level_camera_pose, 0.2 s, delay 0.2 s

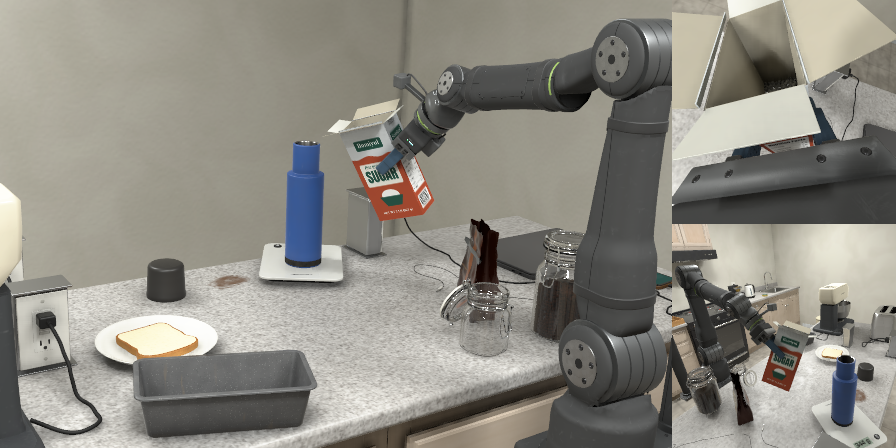R 118 378 1687, -48 69 54, 46 -32 83, 51. Camera 1566, 1 29 96, 100 -4 0
R529595672452569554546468583051

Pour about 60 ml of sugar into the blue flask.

R529590695448573545518458589044
